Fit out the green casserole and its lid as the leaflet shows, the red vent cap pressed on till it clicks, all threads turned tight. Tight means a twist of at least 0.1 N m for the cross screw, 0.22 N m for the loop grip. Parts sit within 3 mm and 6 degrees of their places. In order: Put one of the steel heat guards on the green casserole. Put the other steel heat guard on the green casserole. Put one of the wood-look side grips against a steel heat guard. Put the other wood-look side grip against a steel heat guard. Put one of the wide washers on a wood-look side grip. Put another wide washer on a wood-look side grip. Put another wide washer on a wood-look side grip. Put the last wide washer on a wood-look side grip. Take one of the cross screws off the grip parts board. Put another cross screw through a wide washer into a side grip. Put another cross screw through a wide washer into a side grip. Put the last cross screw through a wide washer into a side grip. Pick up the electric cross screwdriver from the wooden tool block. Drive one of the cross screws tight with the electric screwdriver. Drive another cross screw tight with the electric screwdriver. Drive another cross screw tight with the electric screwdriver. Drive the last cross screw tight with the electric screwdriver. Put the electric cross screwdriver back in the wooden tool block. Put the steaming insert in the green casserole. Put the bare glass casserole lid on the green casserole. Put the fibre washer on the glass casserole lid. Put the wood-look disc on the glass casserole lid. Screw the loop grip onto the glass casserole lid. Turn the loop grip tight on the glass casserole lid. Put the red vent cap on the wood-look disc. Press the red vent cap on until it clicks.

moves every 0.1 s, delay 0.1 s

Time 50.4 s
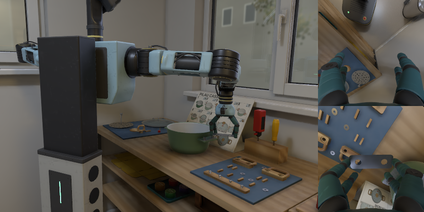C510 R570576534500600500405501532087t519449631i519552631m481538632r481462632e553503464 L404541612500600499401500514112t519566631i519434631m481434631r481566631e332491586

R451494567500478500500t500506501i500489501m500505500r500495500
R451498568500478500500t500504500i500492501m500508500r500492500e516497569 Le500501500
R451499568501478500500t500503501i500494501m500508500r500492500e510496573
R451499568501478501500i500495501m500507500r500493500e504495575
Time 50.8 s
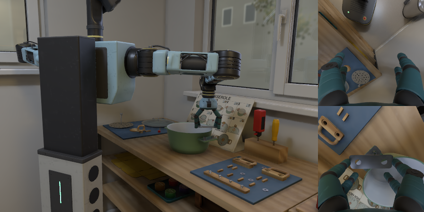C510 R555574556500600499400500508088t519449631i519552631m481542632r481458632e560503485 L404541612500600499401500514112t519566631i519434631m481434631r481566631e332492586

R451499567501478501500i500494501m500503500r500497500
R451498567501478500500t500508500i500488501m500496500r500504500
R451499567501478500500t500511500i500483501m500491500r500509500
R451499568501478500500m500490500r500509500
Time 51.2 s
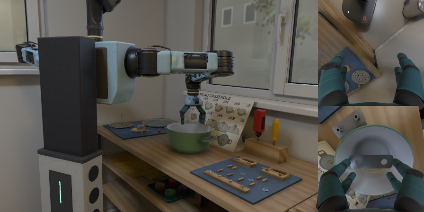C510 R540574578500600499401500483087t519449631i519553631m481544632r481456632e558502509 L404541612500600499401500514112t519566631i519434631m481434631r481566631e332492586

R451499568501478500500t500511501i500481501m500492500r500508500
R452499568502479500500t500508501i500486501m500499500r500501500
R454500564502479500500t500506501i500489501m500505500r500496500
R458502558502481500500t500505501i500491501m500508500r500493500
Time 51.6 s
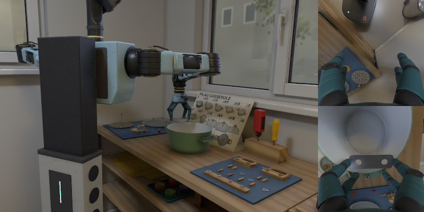C510 R525574600500600499408500460087t519450631i519553631m481536632r481463632e547504532 L403541612500600499401500514112t519566631i519434631m481434631r481566631e332492586

R470510542502484500500t500504500i500493500m500508499r500492499
R482517525502488500500t500503500i500494500m500506499r500493499
R493517510t500505501i500491501m500502500r500497500
R499510503501496500500t500507501i500488501m500497500r500502500
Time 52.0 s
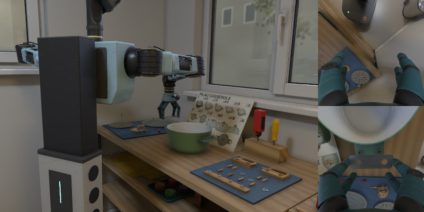C510 R515578614500600499417499445088t519449631i519553631m481545631r481455632e538507543 L403542612500600499401500514112t519566631i519434631m481434631r481566631e332492586

R501504500
Rt500510500i500484501m500493500r500508500
R501500499501500500500t500511500i500483501m500493500r500507500
Rt500508500i500486501m500497500r500503500
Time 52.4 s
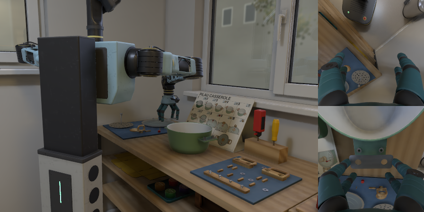C510 R515579615500600499418500443087t519449631i519552631m481540632r481459632e537508543 L403541612500600499401500514112t519566631i519434631m481434631r481566631e332492586

Rt500506501i500489501m500503500r500498500
Rt500504501i500491501m500506500r500494500
Ri500493501m500507500r500493500
Rt500504501i500494501m500506500r500494500
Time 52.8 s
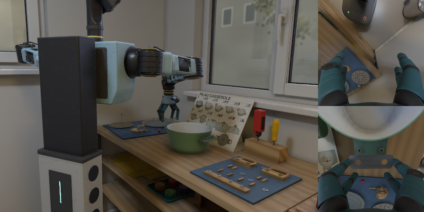C510 R515580615500600500418500443088t519449631i519552631m481541632r481459632e538508543 L403541612500600499401500514112t519566631i519434631m481434631r481566631e332492586

R501499498i500495501m500505500r500495500
R502499498t500506500i500491501m500499500r500500499
Rt500509500i500485501m500493500r500507500
Rt500511500i500481501m500489500r500511500
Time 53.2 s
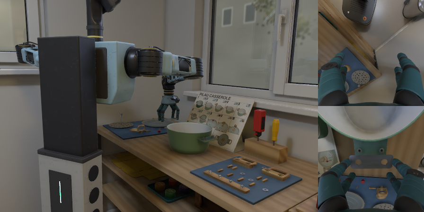C510 R515580614500600500418500443088t519449631i519553631m481545632r481454632e538508543 L403541612500600499401500514112t519566631i519434631m481434631r481566631e332492586

Ri500482501m500491500r500509500
Rt500507501i500486501m500499500r500502500
Rt500505501i500489501m500505500r500496500
Rt500503501i500492501m500508500r500492500
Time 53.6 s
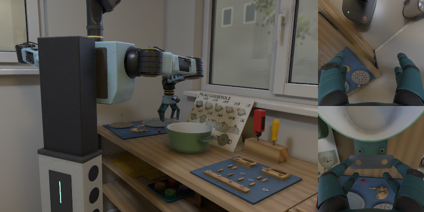C510 R515579614500600500418500443087t519450631i519553631m481537632r481463632e538508543 L403541612500600499401500514112t519566631i519434631m481434631r481566631e332492586

Ri500493501m500508500r500492500
Rt500503501i500494501m500506500r500493500
Rt500504500i500493501m500503500r500497500
Rt500507500i500488501m500497500r500503500
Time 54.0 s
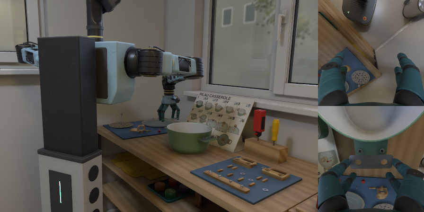C510 R515580614500600500418500443088t519448631i519553631m481545632r481454632e538508543 L403541612500600499401500514112t519566631i519434631m481434631r481566631e332492586

R501502497t500511500i500483501m500490500r500510500
R503506494t500511501i500481501m500489500r500511500
R506510491t500509501i500484501m500494500r500506500e504501496
R508512489t500506501i500488501m500502500r500498500
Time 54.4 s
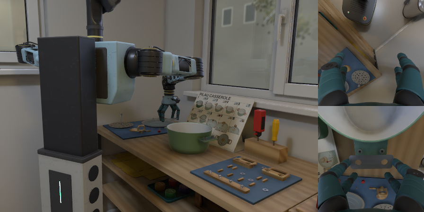C510 R516581614500600500418500443087t519450631i519552631m481537632r481462632e539508542 L403541612500600499401500514112t519566631i519434631m481434631r481566631e332492586

R508512489t500505501i500490501m500506500r500494500
R505511492t500504501i500492501m500508500r500492500
R502508495i500493501m500507500r500493500
Rt500504501i500494501m500506500r500494500
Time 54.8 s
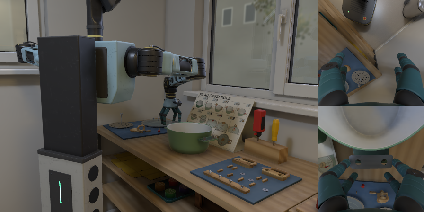C510 R518584611500600500418500443088t519449631i519552631m481542632r481457632e540509540 L403541612500600499401500514112t519566631i519434631m481434631r481566631e332491586

R501502498t500505501i500492501m500501500r500499500
Rt500509500i500486501m500494500r500506500
Rt500512500i500482501m500489500r500511500
Ri500481501
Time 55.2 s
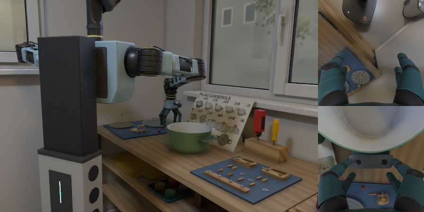C510 R518585611500600500418500443087t519449631i519553631m481543632r481457632e540509540 L403541612500600499401500514112t519566631i519434631m481434631r481566631e332491586

Rt500508501i500485501m500497500r500503500
R500500499t500506501i500488501m500504500r500496500
R500501499t500504501i500490501m500507500r500493500
R500502500i500492501m500508500r500492500
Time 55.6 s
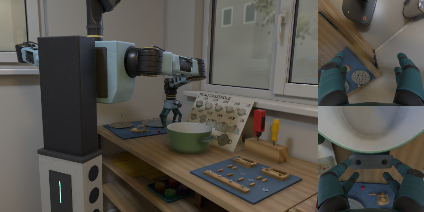C510 R518586611500600500418500443087t519449631i519553631m481539632r481461632e540509540 L403541612500600499401500514112t519566631i519434631m481434631r481566631e332491586

R499502500t500504500i500493501m500506499r500494499
hold
R499501499t500507500i500488501m500497500r500503500
R500500498t500510501i500483501m500491500r500509500
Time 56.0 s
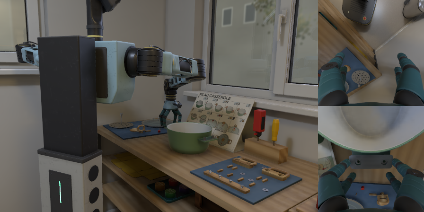C510 R518586611500600500418500443088t519449631i519553631m481545631r481455632e540509541 L403541612500600499401500514112t519566631i519434631m481434631r481566631e332491586

R501500498t500509501i500485501m500493500r500507500
R502500497t500507501i500488501m500499500r500501500
Rt500505501i500491501m500504500r500496500
R501500498t500504501i500492501m500506500r500494500
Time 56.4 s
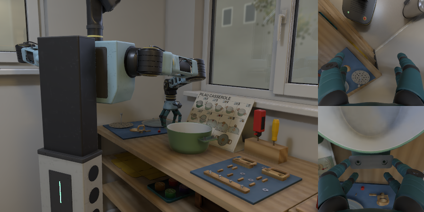C510 R518587611500600500418500443087t519449631i519552631m481539632r481461632e540510540 L403541612500600499401500514112t519566631i519434631m481434631r481566631e332491586

R500500499i500494501m500506500r500494500
R500502500t500504501m500505500r500495500
R500504499i500493501m500502500r500498500
R500506499t500508500i500487501m500495500r500505500
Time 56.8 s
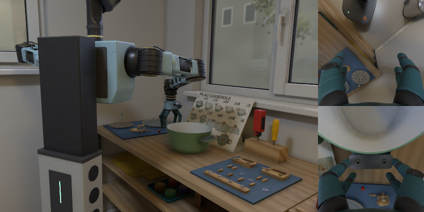C510 R518587611500600500418500443088t519449631i519553631m481545632r481454632e540510541 L403541612500600499401500514112t519566631i519434631m481434631r481566631e332491586

R500507499t500512500i500482501m500489500r500511500
R500506499i500481501
Rt500509501i500484501m500495500r500505500
Rt500505501i500489501m500504500r500496500
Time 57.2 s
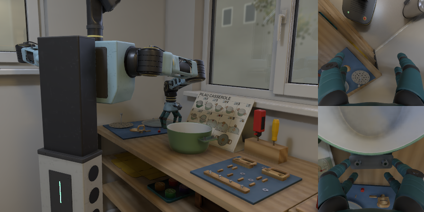C510 R518589611500600500418500443086t519450631i519553631m481537632r481463632e539511541 L403541612500600499401500514112t519566631i519434631m481434631r481566631e332491586

Rt500501500i500497500m500513499r500487499
hold
hold
Rt500503501i500494501m500502500r500498500
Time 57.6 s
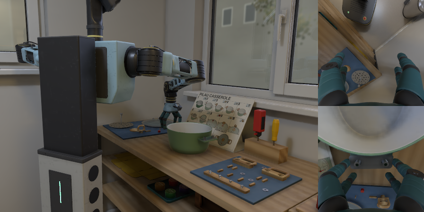C510 R518590611500600500418500443089t519449631i519553631m481547631r481453631e539511541 L403541612500600499401500514112t519566631i519434631m481434631r481566631e332491586

Rt500506501i500489502m500495501r500505501
R500500499t500504500i500493501m500496500r500504500
Rt500501500i500500499m500501500r500499500
Rt500498500i500503500m500505500r500495500
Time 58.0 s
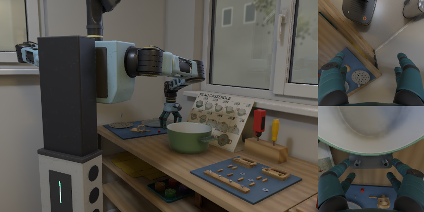C510 R518590611500600500418500443088t519449631i519553631m481545632r481455632e539511541 L403541612500600499401500514112t519566631i519434631m481434631r481566631e332491586

Rt500496500i500505500m500507500r500493500
Rt500491500i500509500m500512500r500488500
Rt500493500i500506500
Ri500502500
